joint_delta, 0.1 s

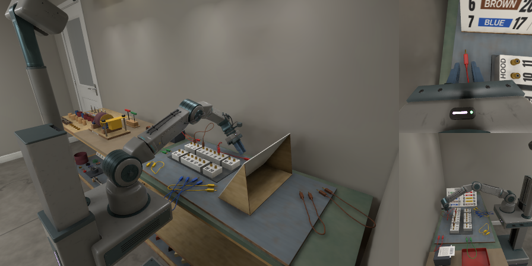R joints 5 64 16 56 -57 72 -68, 750 -107 62, 4 -62 -79, -100 -8 1, 27. Torso joints 488. Base. Camera -260 -674 629, 69 62 -36, 65 -75 -4

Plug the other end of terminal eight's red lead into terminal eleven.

R505520482498485483512500 B500500500
